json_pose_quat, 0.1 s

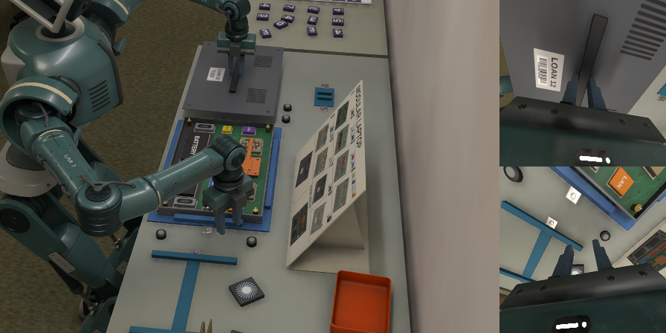R 467 -251 80, 1 0 -100, 66 75 0, 36. L 393 401 75, 0 -1 -100, 100 2 0, 19. Base. Camera 640 -1397 1220, -9 76 -64, 99 13 2
{"right": {"position": [0.467, -0.251, 0.080], "rotation": [0.004, 0.355, 0.935, 0.001], "gripper": 0.036}, "left": {"position": [0.393, 0.401, 0.075], "rotation": [0.003, 0.700, 0.714, -0.004], "gripper": 0.019}, "base": [0.000, 0.000, 0.000]}

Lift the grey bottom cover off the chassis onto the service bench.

{"right": {"position": [0.461, -0.254, 0.080], "rotation": [0.001, 0.571, 0.821, 0.004]}, "left": {"position": [0.391, 0.447, 0.063], "rotation": [0.002, 0.699, 0.716, -0.002], "gripper": 0.012}}
